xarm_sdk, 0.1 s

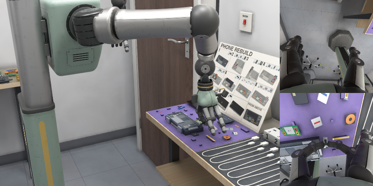R 485 -278 40, 0 -7 -100, -5 -100 7, 5, tips 0 -13 129, 23 92 138, 0 9 131, -23 92 138. L 379 349 255, 0 0 -100, 0 -100 0, 126, tips 0 76 145, 23 -74 147, 0 -74 147, -23 -74 147. Base. Camera -225 -1324 632, 36 87 -34, 92 -40 -4
right.set_servo_cartesian([485.4, -277.7, 39.8, 175.9, 0.0, -2.8])
right.set_gripper_position(33)
right.move_thumb(0.0, -13.4, 129.3)
right.move_index(23.0, 91.8, 137.8)
right.move_middle(0.0, 9.2, 130.9)
right.move_ring(-23.0, 91.5, 138.2)
left.set_servo_cartesian([379.0, 348.5, 254.8, -180.0, 0.1, 0.0])
left.set_gripper_position(850)
left.move_thumb(0.0, 75.7, 144.9)
left.move_index(23.0, -74.0, 146.6)
left.move_middle(0.0, -74.0, 146.6)
left.move_ring(-23.0, -74.0, 146.6)
base.move(0.0, 0.0, 0.0)

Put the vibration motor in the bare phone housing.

right.set_servo_cartesian([471.7, -248.5, 40.2, 175.9, 0.1, -1.3])
right.set_gripper_position(0)
right.move_thumb(0.0, -10.9, 128.3)
right.move_index(23.0, 91.6, 137.9)
right.move_middle(0.0, 4.6, 128.7)
right.move_ring(-23.0, 95.9, 134.0)
left.set_servo_cartesian([379.3, 348.9, 254.6, -179.9, 0.1, 0.1])
base.move(0.0, 0.1, 0.0)
